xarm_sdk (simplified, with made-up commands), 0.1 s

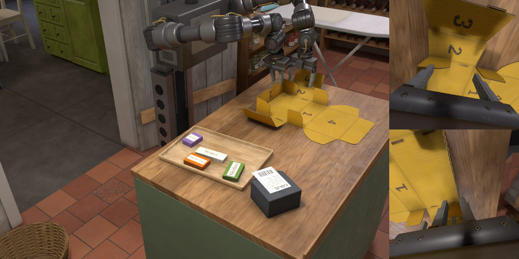R 496 58 107, 0 22 -98, -100 0 0, 28. L 568 147 84, -2 -5 -100, 100 0 -2, 93. Base. Camera 1315 -1428 920, -56 63 -54, 76 65 -4
right.set_servo_cartesian([496.5, 58.3, 107.3, -179.9, 12.5, -89.9])
right.set_gripper_position(218)
left.set_servo_cartesian([567.7, 147.3, 84.3, -178.8, 2.8, 90.3])
left.set_gripper_position(716)
base.move(0.0, 0.0, 0.0)

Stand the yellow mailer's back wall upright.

right.set_servo_cartesian([480.0, 60.9, 79.6, -180.3, 11.0, -90.0])
right.set_gripper_position(203)
left.set_servo_cartesian([569.7, 148.3, 76.1, -180.2, 2.7, 90.3])
